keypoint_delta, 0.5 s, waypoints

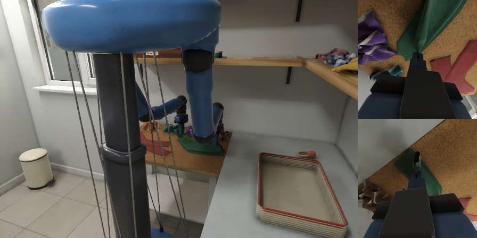R 215 604 1199, 0 100 0, -67 0 -74, 4. L 6 605 1386, -1 100 0, -66 -1 -75, 3. Base. Camera 1460, -1 35 94, 100 2 0

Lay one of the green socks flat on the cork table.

R515535517497500498503501505 L518536520503500504497500497 B500500500
